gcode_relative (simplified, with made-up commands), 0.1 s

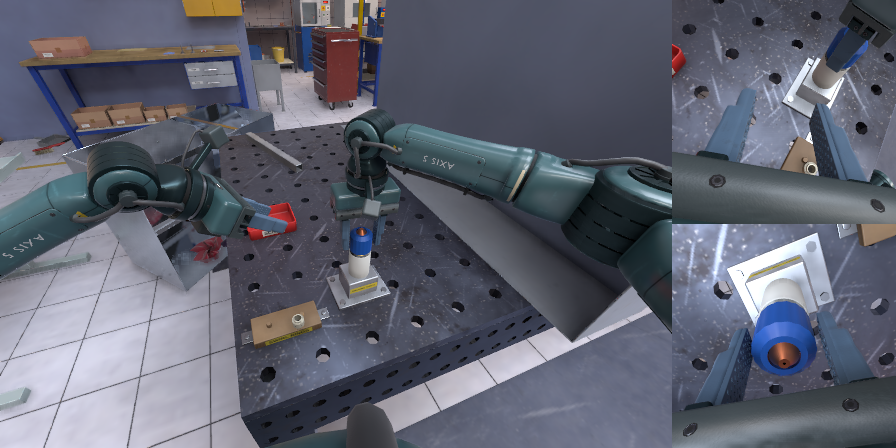R 516 0 144, 0 1 -100, -32 95 1, 52. L 474 156 218, 54 -54 -65, -70 -71 0, 44. Base. Head 6 39. Camera 115 8 505, 77 8 -63, 10 -100 0

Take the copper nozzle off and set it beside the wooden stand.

T1 G91 G1 X0.1 Y-0.1 Z0.8 A0.1 B0.2 C-11.7 S51.7
